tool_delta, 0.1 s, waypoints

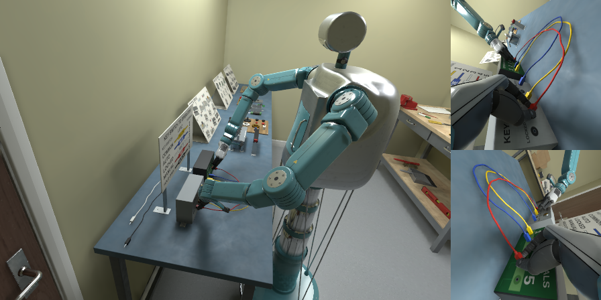R -4 712 1115, -39 92 2, -21 -7 -98, 0, tips 17 37 124, 16 59 125, 7 45 63. L -55 712 802, -38 92 11, -12 7 -99, 1, tips 16 -35 124, 17 -57 126, 6 -45 63. Base. Camera 770, 4 48 88, 100 -8 0

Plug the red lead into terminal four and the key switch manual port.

R499500503501500500502t500498500i500502500m500500500 L498500501500499500503t500502500i500498500m500500500 B500500500
